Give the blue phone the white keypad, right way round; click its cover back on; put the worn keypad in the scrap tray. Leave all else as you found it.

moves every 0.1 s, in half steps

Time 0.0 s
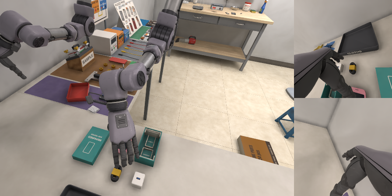C541 R367597384500600498410499456096t515488623i526605624m505606625r484606622l460602603e423567468 L484617327499600499469501595096t515512623i526395624m505394625r484394622l460398603e519558423

hold
B500503500
B499510500
B497520500
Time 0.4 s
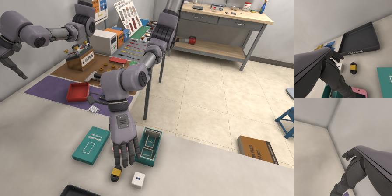C541 R369596384500600498410499456096t515488623i526605624m505606625r484606622l460602603e424567468 L486617327499600499469501595096t515512623i526395624m505394625r484394622l460398603e520558422

B495531499
B494540499
B493549499
B492556500
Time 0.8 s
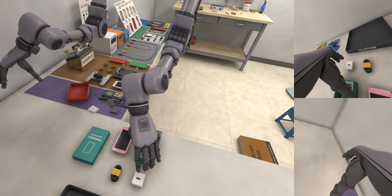C541 R387597382500600498410499457096t515488623i526605624m505606625r484606622l460602603e440567466 L504617324500600499470501595096t515512623i526395624m505394625r484394622l460398603e536558420

B492561499
B491566499
B491569499
B490570499
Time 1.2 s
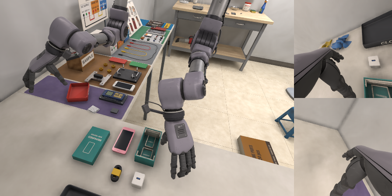C541 R414597378500600498410499457096t515488623i526605624m505606625r484606622l460602603e467567463 L531617321500600499470501595096t515512623i526395624m505394625r484394622l460398603e563558416

B490571499
B490569499
B491565499
B492557499
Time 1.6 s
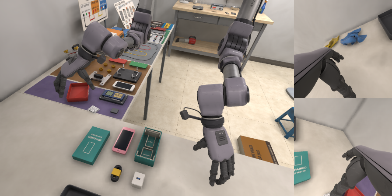C541 R442597375500600498410499457096t515488623i526605624m505606625r484606622l460602603e495567459 L559617317499600499470501595096t515512623i526395624m505394625r484394622l460398603e591558412

B493553499
B494544499
B495536499
B497525500
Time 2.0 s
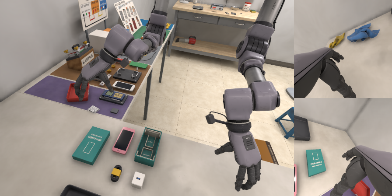C541 R460597373500600498410499457096t515488623i526605624m505606625r484606622l460602603e515567456 L576617314499600499470501595096t515512623i526395624m505394625r484394622l460398603e610558410

B498515500
hold
hold
hold
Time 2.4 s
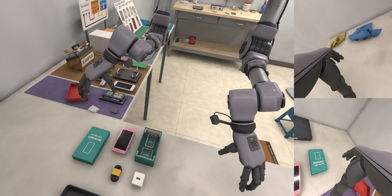C541 R461597372499600498410499457096t515488623i526605624m505606625r484606622l460602603e518567456 L578617314499600499470501596096t515512623i526395624m505394625r484394622l460398603e614558409

hold
hold
hold
hold
E490498
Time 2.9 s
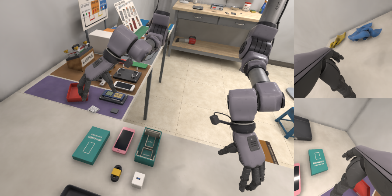C541 R462597372500600498410499457096t515488623i526605624m505606625r484606622l460602603e518567456 L578617314499600499470501595096t515512623i526395624m505394625r484394622l460398603e614558409

E467495
E435490
E401485
E373481
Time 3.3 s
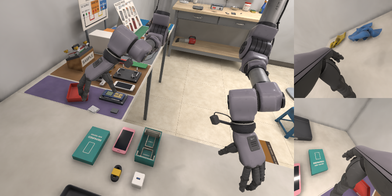C541 R462597372500600498410499457096t515488623i526605624m505606625r484606622l460602603e518567456 L578617314499600499470501595096t515512623i526395624m505394625r484394622l460398603e614558409

E353478
E347477
E352477
E369480
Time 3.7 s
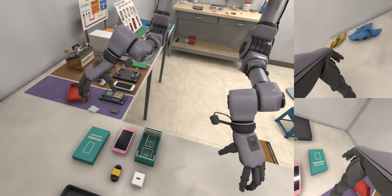C541 R462597372500600498410499457096t515488623i526605624m505606625r484606622l460602603e518567456 L578617314499600499470501595096t515512623i526395624m505394625r484394622l460398603e614558409

E396484
E433490
hold
hold
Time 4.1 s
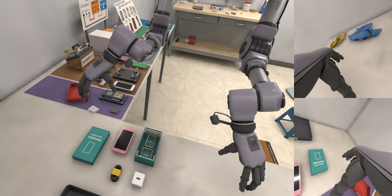C541 R462597372500600498410499457096t515488623i526605624m505606625r484606622l460602603e518567456 L578617314499600499470501595096t515512623i526395624m505394625r484394622l460398603e614558409

hold
hold
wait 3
Rm500497500
Rm500480498r501487501l501497502
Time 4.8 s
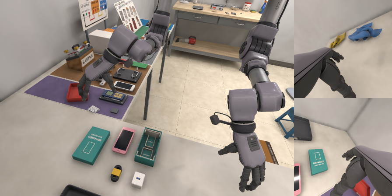C541 R462597372500600498410499457096t515488623i526605624m505604625r484606622l460602603e518567456 L578617314499600499470501595096t515512623i526395624m505394625r484394622l460398603e614558409

Rm500453483r503461494l505476506
Ri500499500m500445459r505440468l511445493
Rm500462455r503451451l512441464
Rm500486469r501477454l506465452
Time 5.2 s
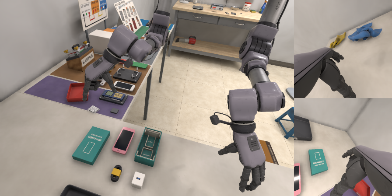C541 R462597372500600498410499457072t515488623i526604625m505544582r489541582l473538583e518567456 L578617314499600499470501595096t515512623i526395624m505394625r484394622l460398603e614558409

Ri500501500
Rm500500496l500500489
Rt500501500i500497501l500501496
R501504508500496500500t500504501i499491501r500500499
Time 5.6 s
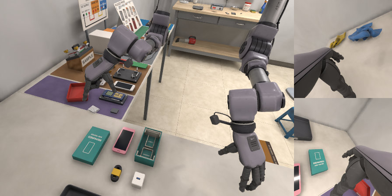C541 R462597372500600498410499457070t515489623i526603625m505544575r489540567l473537560e518567456 L578617314499600499470501595096t515512623i526395624m505394625r484394622l460398603e614558409

R502508518500492500500t500507501i499489501
R501516538502482500500t500509501i499489500
R503524557502474502500t500510501i499490496
R505530571502468502500t500510498i499490491
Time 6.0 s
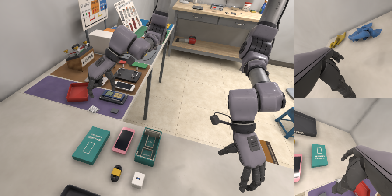C541 R462600381499600499417498445051t515500625i524587623m505544575r489540566l473538559e517569466 L578617314499600499470501595096t515512623i526395624m505394625r484394622l460398603e614558409

R505532575502466502500t500511492i499490487
R505532575502464502500t500511488i500496493
R504534579502462502500t500508488i500496494
R506534579502464502500t500504493i500498496
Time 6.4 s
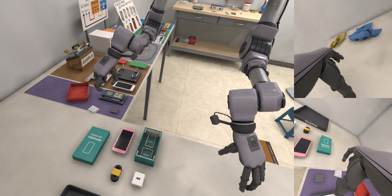C541 R463607397497600500434498425033t515513612i524578612m505544575r489540566l473538559e512568488 L579617314499600499470501595096t515512623i526395624m505394625r484394622l460398603e614558409

R505532577502464502500t500500501i500499499
R504528567502468502500t500507500i499493498m500500498r500500498l500500499
R505526559500472500500t500501497i500500499m500499500r500501500l500500501
R504522549500478500500r500500501l500500501
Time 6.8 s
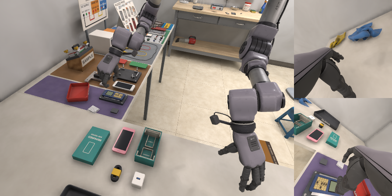C541 R464613411495600500452498412028t515517610i523575610m505543574r489540566l473538560e505562508 L578617314499600499470501595096t515512623i526395624m505394625r484394622l460398603e614558409

R503516541500482502500t500498498m500500501r500500501
R501512528500486502500
R500508520500490500500
R499504510
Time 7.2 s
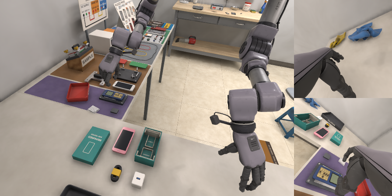C541 R464615417494600499461497408030t515515609i524578610m505544575r489540566l473538560e501557516 L578617314499600499470501595096t515512623i526395624m505394625r484394622l460398603e614558409

hold
R502502500
hold
hold
R498502500 L500498500
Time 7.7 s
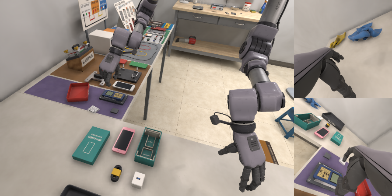C541 R465616417495600499461497408030t515515609i524578610m505544575r489540566l473538560e501557516 L579617314499600499470501595096t515512623i526395624m505394625r484394622l460398603e614558409

R500510500e498510500 Le500512502
R500520500e498520500 Le500522504
R500528500e498530500 Le500532504
R500532500e498534500 Le498534504
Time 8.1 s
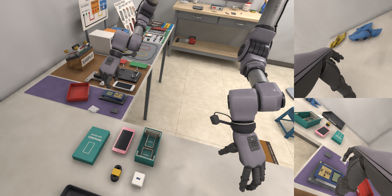C541 R465619417495600499461497408030t515515609i524578610m505544575r489540566l473538560e500560516 L579617314499600499470501595096t515512623i526395624m505394625r484394622l460398603e614562410

R500536500e500538500 Le498538504
R500536500e500538500 Le498538502
R500534500e498536500 Le498536502
R500530500e498532500 L500500500e498530500
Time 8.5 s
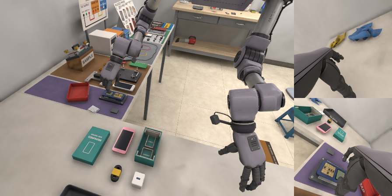C541 R465627417495600499461497408030t515515609i524578610m505544575r489540566l473538560e500568516 L579617314499600499470501595096t515512623i526395624m505394625r484394622l460398603e614570410

R500524500e500524500 Le498524500
R500516500e500516500 L500502500
hold
hold
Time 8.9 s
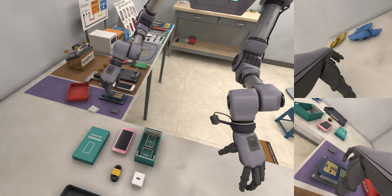C541 R465630417495600499461497408030t515515609i524578610m505544575r489540566l473538560e500572516 L579617314499600499470501595096t515512623i526395624m505394625r484394622l460398603e613574410

hold
L500500500
hold
R500504500
R500514502
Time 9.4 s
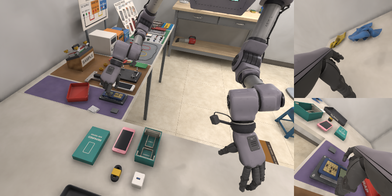C541 R465631417495600499461497408030t515515609i524578610m505544575r489540566l473538560e501572516 L578617314499600499470501595096t515512623i526395624m505394625r484394622l460398603e613573410

R502524502502498500500
R502526500
R500522500
R500518500
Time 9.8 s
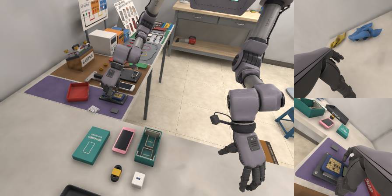C541 R465636417495600500462498408030t515515609i524578610m505544575r489540566l473538560e503573515 L579617314499600499470501595096t515512623i526395624m505394625r484394622l460398603e613573410

R500514500
R500508500
hold
Ri500498500
Ri500495500
hold
Rt500504499i500497499m500500499l500500499
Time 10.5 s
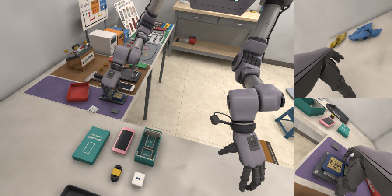C541 R465637417494600500462498408030t516515609i523575610m505544575r489540566l473538560e504574514 L578617314499600499470501595096t515512623i526395624m505394625r484394622l460398603e613573410

Rt500511498i499493497m500500497r500500497l500500497
Rt501516497i499487495
Rt501516497m500500497r500500497l500500497
Rt502517497i499485495m500500497r500500497l500500498
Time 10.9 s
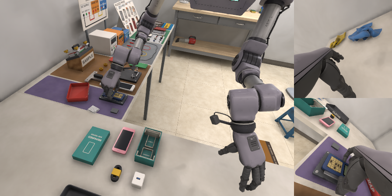C541 R465637417494600500461498408027t515517608i523575609m505544571r489540563l473538556e504574514 L579617314499600499470501595096t515512623i526395624m505394625r484394622l460398603e613573410

Rt502517496m500500497r500500497l500500498
R500502500m500500497r500500497l500500498
Rm500500497r500501497l500500498
hold
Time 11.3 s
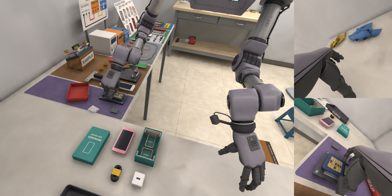C541 R465637417494600500461498408027t515518608i523575609m505544567r488541559l473538554e504574514 L578617314499600499470501595096t515512623i526395624m505394625r484394622l460398603e613573410

R500498500m500500497r500501497l500501498
R500496500
R500494498
R500492498m500501498r500501499l500501499
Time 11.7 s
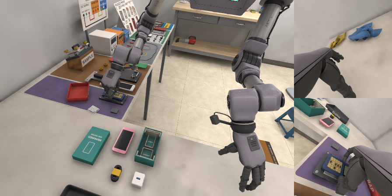C541 R465636417495600500461498408026t514518609i523575609m505544564r488541556l473539552e503574515 L579617314499600499470501595096t515512623i526395624m505394625r484394622l460398603e613573410

R500492498
R500492498
R498490498
R498488498
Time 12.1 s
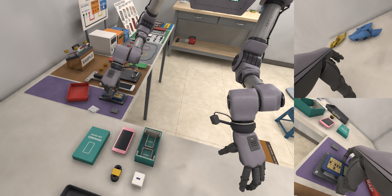C541 R465635417495600500461498408027t514518609i523575610m505545563r488542556l472539552e503573515 L579617314500600499470501595096t515512623i526395624m505394625r484394622l460398603e613573410

R498488498
R500494500
R502496502
R500496502
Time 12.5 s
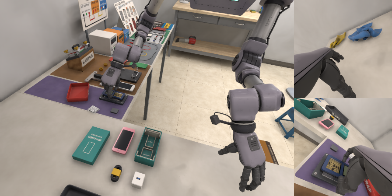C541 R465634417494600500462498408027t514518609i523575610m505545563r488542556l472539552e502573515 L579617314499600499470501595096t515512623i526395624m505394625r484394622l460398603e613573410

R498496500
R500494500
R502494500
R500492500
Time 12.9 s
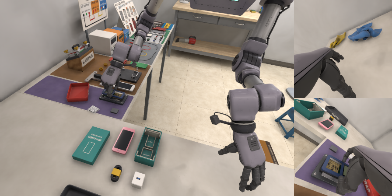C541 R465633417494600500462498408027t514518609i523575610m505545563r488542556l472539552e502572516 L579617314499600499470501595096t515512623i526395624m505394625r484394622l460398603e613573410

R500490500t504516495i499484493r500501500l500501499
R500484500
R500480502
R500478500
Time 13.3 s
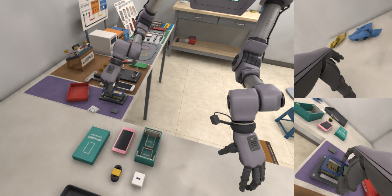C541 R465629417494600500462498408027t515518609i523575610m505545563r488543556l472540551e500571517 L579617314499600499470501595096t515512623i526395624m505394625r484394622l460398603e613573410

R500482500
R500488500
R500494500
hold
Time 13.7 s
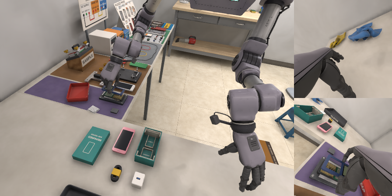C541 R465627417494600500462498408027t515518609i523575610m505545563r488543556l472540551e498570518 L578617314499600499470501595096t515512623i526395624m505394625r484394622l460398603e613573410

hold
hold
R484500500500502500500i499485494
R462502501t503514496i499486495
R431502502500504500500t503513496i499487495
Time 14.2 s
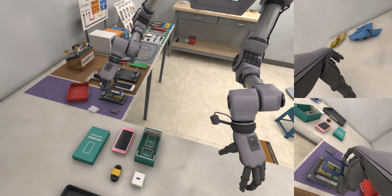C541 R461627417495600500461498408027t515518609i523575610m505545563r488543556l472540551e494568517 L579617314499600499470501595096t515512623i526395624m505394625r484394622l460398603e613573410

R409502503500508498500i499488495
R393502503500510498500t503512496
R391502503500510498500i499488496
R389502502500512500500
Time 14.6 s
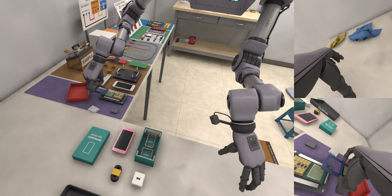C541 R441628418496600501455499411027t516518609i523575610m505545563r488543556l472540551e478560514 L578617314499600499470501595096t515512623i526395624m505394625r484394622l460398603e613573410

R385502502500512500500t502511497i499489496
R387504502500512498500
R389504502500512498500
R393502503500512500500
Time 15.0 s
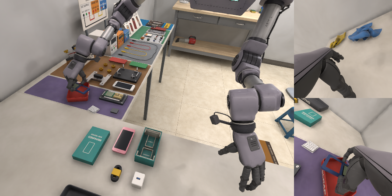C541 R417628418498600501448500415027t516518609i523575610m505545563r488543556l472540551e469555506 L578617314499600499470501595096t515512623i526395624m505394625r484394622l460398603e613573410

R395502503500512500500
R403502502500510500500
R413504501500508500500
R425512503502506500500
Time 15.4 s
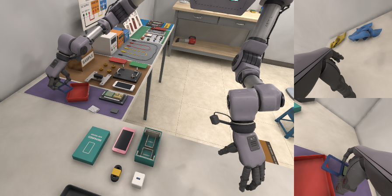C541 R396629419499600501442500419027t516518609i523575610m505545563r488543556l472540551e465556494 L578617314499600499470501595096t515512623i526395624m505394625r484394622l460398603e613573410

R437522502502504500500
R458534501500504500500
R476540499
R492540499
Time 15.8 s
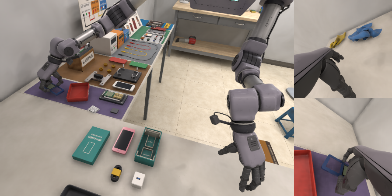C541 R387635419500600501439501420027t516518609i523575610m505545563r488543556l472540551e465557479 L578617314499600499470501595096t515512623i526395624m505394625r484394622l460398603e613573410

R498534500
R500524500
R500516500t501508498i499492497
R500508500t501503499i500497499
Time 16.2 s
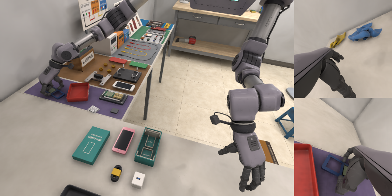C541 R386640419500600501439501420027t516518609i523575610m505545563r488543556l472540551e465557473 L579617314499600499470501595096t515512623i526395624m505394625r484394622l460398603e613573410

Rt500499500i500501500
hold
Rt500498500i500501500
Rt500498500i500502500
